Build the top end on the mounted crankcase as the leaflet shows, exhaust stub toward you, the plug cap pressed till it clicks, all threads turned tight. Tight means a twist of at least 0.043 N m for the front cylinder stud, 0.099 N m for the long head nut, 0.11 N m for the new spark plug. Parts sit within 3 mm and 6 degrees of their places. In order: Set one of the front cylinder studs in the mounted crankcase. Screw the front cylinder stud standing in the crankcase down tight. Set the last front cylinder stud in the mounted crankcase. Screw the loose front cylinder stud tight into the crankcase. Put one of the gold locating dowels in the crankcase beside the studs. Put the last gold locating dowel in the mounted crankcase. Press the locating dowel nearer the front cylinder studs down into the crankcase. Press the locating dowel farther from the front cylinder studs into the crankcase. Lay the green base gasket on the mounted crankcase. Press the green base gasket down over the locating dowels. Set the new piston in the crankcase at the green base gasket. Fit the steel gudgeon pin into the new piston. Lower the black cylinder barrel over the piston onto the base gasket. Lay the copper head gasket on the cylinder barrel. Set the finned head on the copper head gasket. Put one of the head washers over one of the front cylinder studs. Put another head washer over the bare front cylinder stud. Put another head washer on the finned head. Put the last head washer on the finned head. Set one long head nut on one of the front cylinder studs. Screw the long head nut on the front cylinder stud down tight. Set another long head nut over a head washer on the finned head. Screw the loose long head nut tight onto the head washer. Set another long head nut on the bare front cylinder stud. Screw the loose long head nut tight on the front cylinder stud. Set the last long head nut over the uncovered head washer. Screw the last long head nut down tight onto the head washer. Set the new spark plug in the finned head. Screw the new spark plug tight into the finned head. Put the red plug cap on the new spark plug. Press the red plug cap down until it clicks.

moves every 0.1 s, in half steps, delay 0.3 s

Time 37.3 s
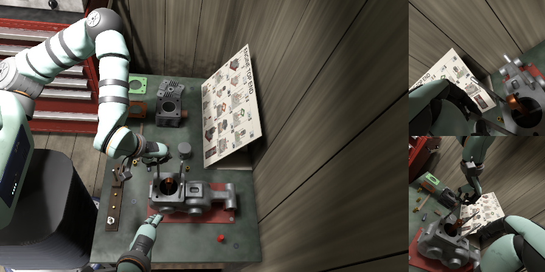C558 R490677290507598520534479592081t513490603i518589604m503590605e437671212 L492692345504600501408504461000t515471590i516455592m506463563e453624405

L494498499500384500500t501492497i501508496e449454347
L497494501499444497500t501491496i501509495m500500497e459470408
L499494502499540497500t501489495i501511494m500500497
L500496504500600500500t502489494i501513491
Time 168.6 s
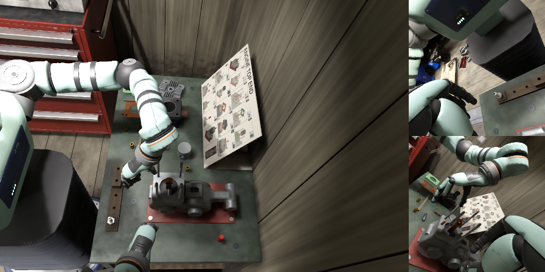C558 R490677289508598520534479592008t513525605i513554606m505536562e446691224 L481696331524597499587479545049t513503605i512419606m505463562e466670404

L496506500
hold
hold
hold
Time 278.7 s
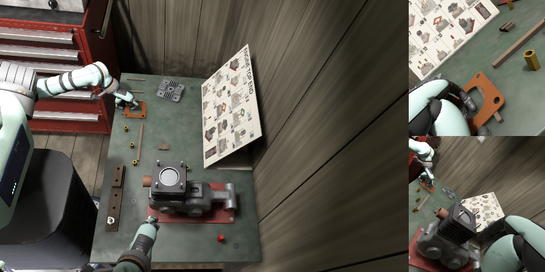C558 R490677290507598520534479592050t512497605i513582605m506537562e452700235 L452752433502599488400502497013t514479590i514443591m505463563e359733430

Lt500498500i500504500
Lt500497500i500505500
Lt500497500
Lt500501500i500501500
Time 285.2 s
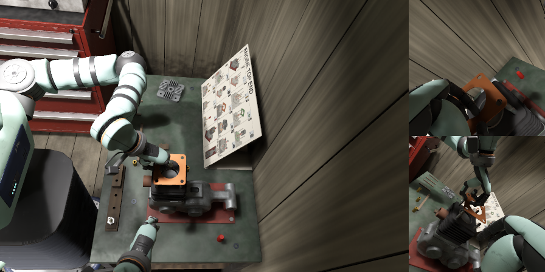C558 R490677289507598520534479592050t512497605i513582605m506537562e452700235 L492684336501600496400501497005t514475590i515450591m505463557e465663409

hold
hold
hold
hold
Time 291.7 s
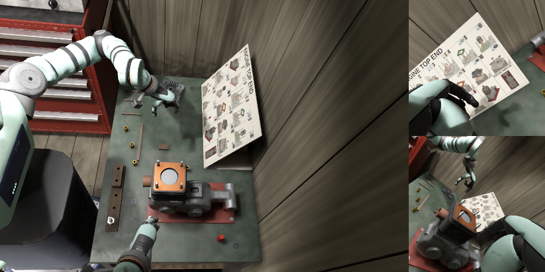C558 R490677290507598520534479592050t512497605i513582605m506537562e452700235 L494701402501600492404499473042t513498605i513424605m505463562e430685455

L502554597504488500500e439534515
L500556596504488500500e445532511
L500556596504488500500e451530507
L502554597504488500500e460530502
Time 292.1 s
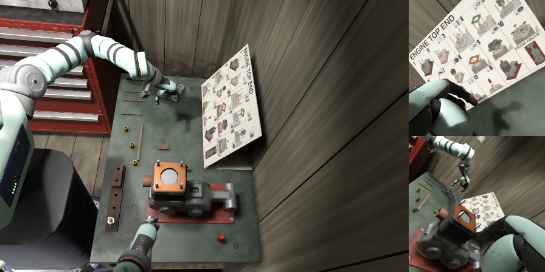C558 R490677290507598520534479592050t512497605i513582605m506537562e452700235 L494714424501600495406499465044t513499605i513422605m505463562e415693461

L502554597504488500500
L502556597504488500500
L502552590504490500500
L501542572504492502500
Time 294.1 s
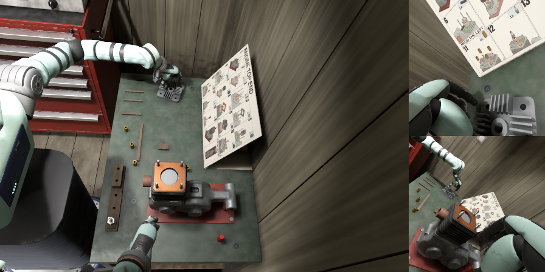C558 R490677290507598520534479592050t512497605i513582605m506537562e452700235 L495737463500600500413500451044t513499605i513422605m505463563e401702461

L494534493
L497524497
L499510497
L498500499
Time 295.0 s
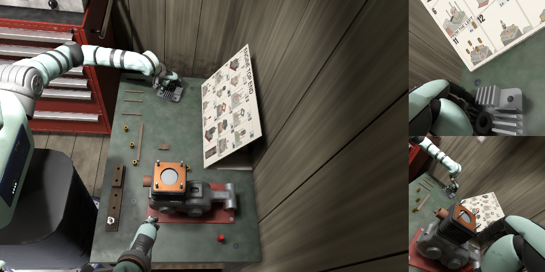C558 R490677290507598520534479592050t512497605i513582605m506537562e452700235 L495745462500600500413500451043t513499605i513423605m505463563e400706460

Lt500497500i500501501
Lt500497500
Lt500497500
Li500505500
Lt501488499i501515498m500500498
Lt501479498i502524496m500500497
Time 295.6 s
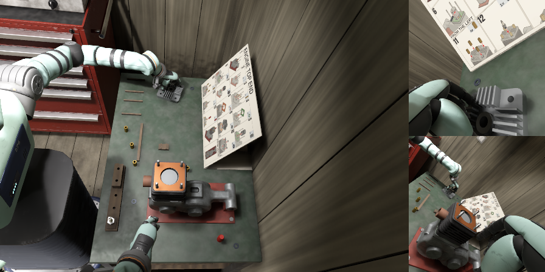C558 R490677290507598520534479592050t512497605i513582605m506537562e452700235 L495745462500600500413500451035t513493605i513428606m505463563e400706460

Lt501477497i502525496
Lt502474496i503526495m500500497
Lt502474495m500500497
hold
Lm500500497
L497492497501502498500
L499472487501504498500
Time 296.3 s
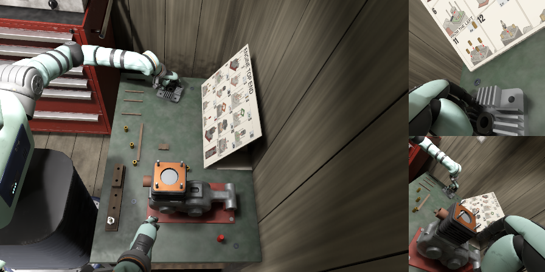C558 R490677290507598520534479592050t512497605i513582605m506537562e452700235 L495745462500600500413499451032t513492605i514431605m505463558e400706460

L500448474500508500500m500500498
L500434450500514500500
L501428428500520500500
L501428422500524500500m500499498
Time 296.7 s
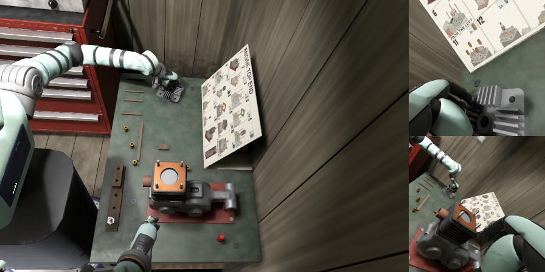C558 R491677290507598520534479592050t512497605i513582605m506537562e452700235 L495742460500600500412500453031t513491605i514431606m505463556e401704461

L501430422500524500500e530482500
L502432420500524500500
L502432420500524500500
L501432422498524499500
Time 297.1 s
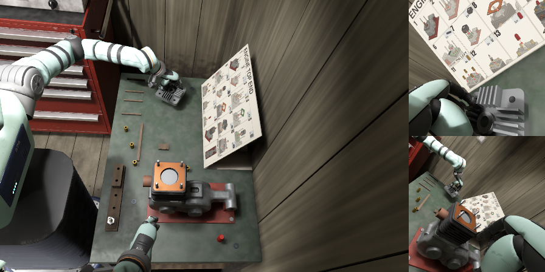C558 R490677290507598520534479592050t512497605i513582605m506537562e452700235 L496728445500600500406500467032t513491605i514431606m506463553e405699462

L501432422498524499500
L500430419500524500500t503475495
L502430420500524500500
L502430420497524501500e559478480
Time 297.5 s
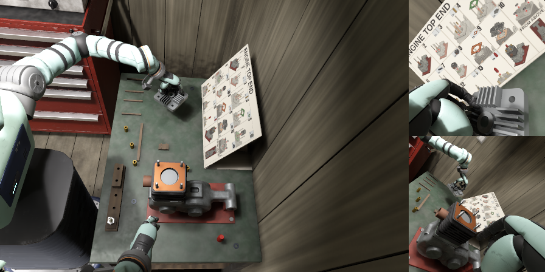C558 R490677290507598520534479592050t512497605i513582605m506537562e452700235 L496715429500600500401500484032t513491605i514431606m506462553e413692462

L501432422497524501500
L501432422500524500500
L502432420500524500500
L502432420498524499500
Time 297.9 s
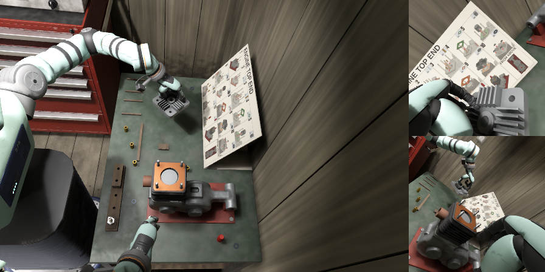C558 R490677290507598520534479592050t512497605i513582605m506537562e452700235 L497701411500600500400500502032t514491605i514431606m506462553e425686458

L501430422498524499500e561474459
L501432422498524499500
L501434422498524499500
L499434421500524500500
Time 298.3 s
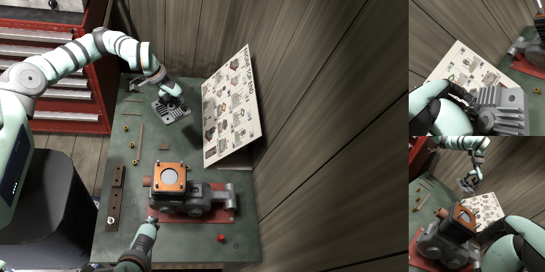C558 R490677290507598520534479592050t512497605i513582605m506537562e452700235 L498687394500600500402500520032t514491605i514431606m506462553e439678451

L499438417500524500500
L501450413498526499500e553482433
L500464409498526499500e551496428
L502482405498524499500
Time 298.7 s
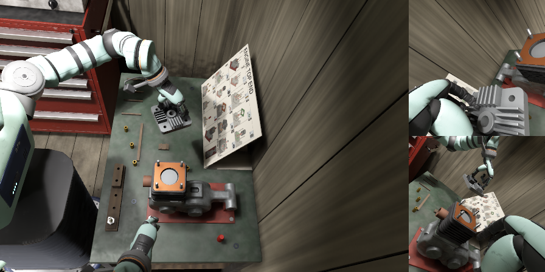C558 R491677290507598520534479592050t512497605i513582605m506537562e452700235 L499674377499600501407499538032t514491605i514431606m506462553e450669439

L503496403498524499500
L500506404499524497500
L500512409499524497500e529526423
L499524428498518499500
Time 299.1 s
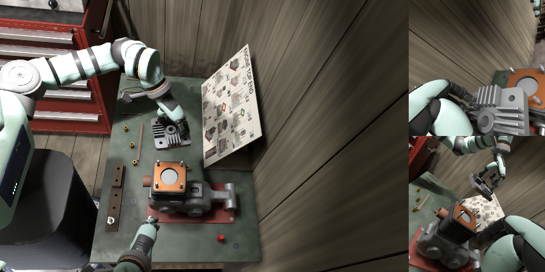C558 R491677290507598520534479592050t512497605i513582605m506537562e452700235 L500669356499600500416499555032t514491605i514431606m506462553e460667423

L500532450498512499500
L499522478
L497504497498502499500
hold
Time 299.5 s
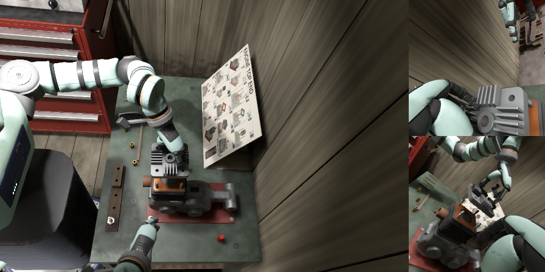C558 R490677289507598520534479592050t512497605i513582605m506537562e452700235 L500674338500600501426499567032t514491605i514431606m506462553e465673410

hold
hold
L497494501
hold
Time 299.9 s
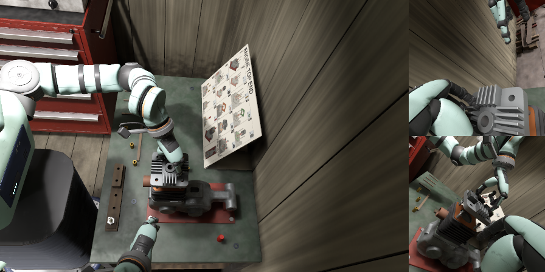C558 R490677290507598520534479592050t512497605i513582605m506537562e452700235 L501676336500600500427500569032t514491605i514431606m506462553e465674410

hold
L496494505t503475495i501525494
hold
hold
hold
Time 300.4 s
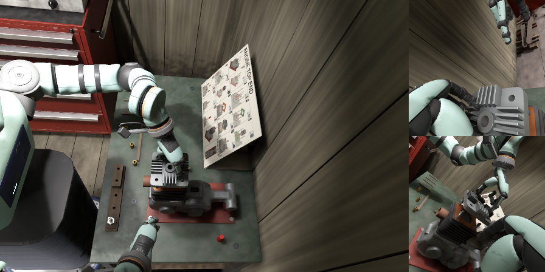C558 R490677290507598520534479592050t512497605i513582605m506537562e452700235 L501676336500600500427500568032t514491605i514431606m506462553e465674410

L497504503503504499500
L495510502503506499500
L495506502t500475496
hold
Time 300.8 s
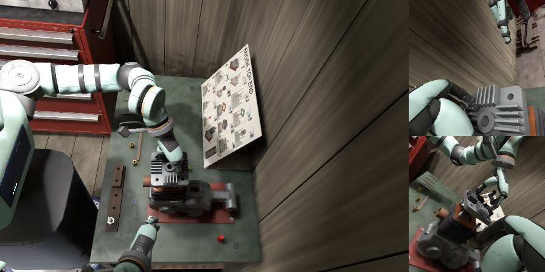C558 R490677290507598520534479592050t512497605i513582605m506537562e452700235 L501677337500600501428500569032t516491605i513432605m506462553e465674410

L497494501
hold
Lt499474495
hold
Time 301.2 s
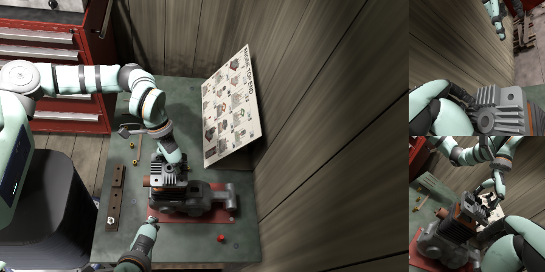C558 R490677290507598520534479592050t512497605i513582605m506537562e452700235 L500678337500600501429500570032t516492605i513432605m506462553e465676411

hold
L497494501503502499500
L500494500503504499500
hold
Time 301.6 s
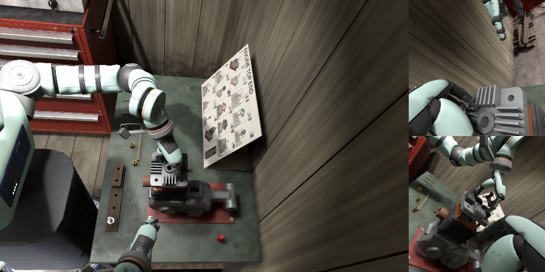C558 R491677290507598520534479592050t512497605i513582605m506537562e452700235 L500678337500600501429500570032t514492605i513432605m506462553e465676410

L497494501500502500500
hold
hold
L496494500497496501500
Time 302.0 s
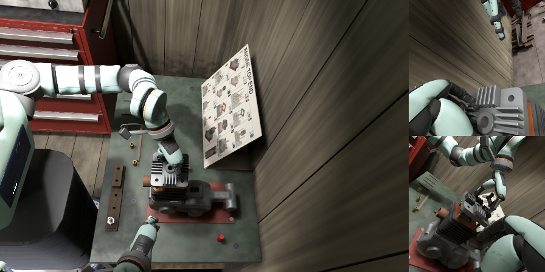C558 R491677290507598520534479592050t512497605i513582605m506537562e452700235 L501678336501600502430499572032t514492605i513432605m506462553e465675410

L496492500497494501500
hold
L495494502500498500500
hold
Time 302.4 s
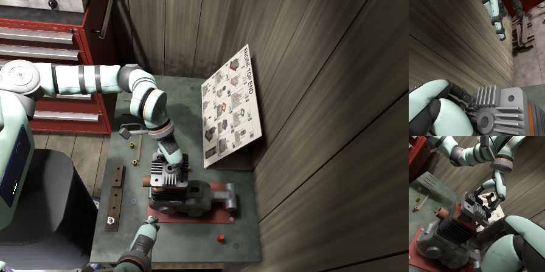C558 R490677290507598520534479592050t512497605i513582605m506537562e452700235 L501678336500600501429499570032t514492605i513432605m506462553e465675410

hold
L497494501
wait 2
L497498501
L497502501
L497504501
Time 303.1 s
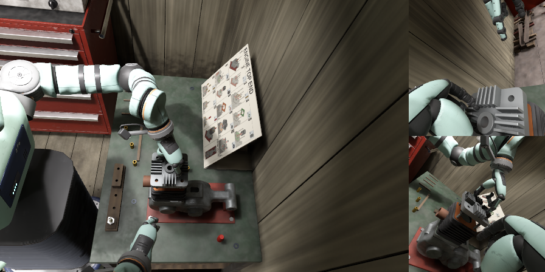C558 R490677290507598520534479592050t512497605i513582605m506537562e452700235 L500678336500600501428499570032t514492605i513432605m506462553e465675410

L497504501t499474495
L497504501
L497506503
L497506503
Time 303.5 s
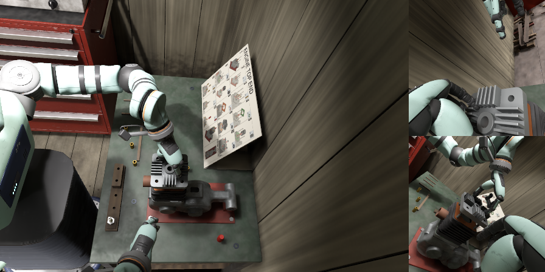C558 R490677290507598520534479592050t512497605i513582605m506537562e452700235 L501680336500600501428499570032t514492605i513432605m506462553e465676410

L497504501
L497504501
L497506503
L497506503
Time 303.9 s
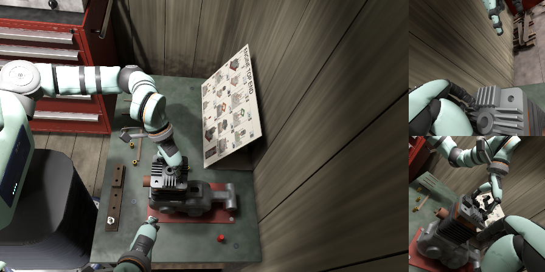C558 R490677290507598520534479592050t512497605i513582605m506537562e452700235 L501682336500600501428499570032t513492605i513432605m506462553e464678411

L497504503e498518495
L497504501e498518495
L497506501
L497506503
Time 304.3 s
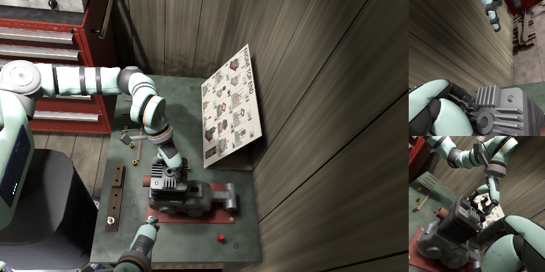C558 R490677290507598520534479592050t512497605i513582605m506537562e452700235 L500685336500600501428499570032t512492605i513432605m506462553e464681411

L497504503
Lt502475496
L497498501
hold
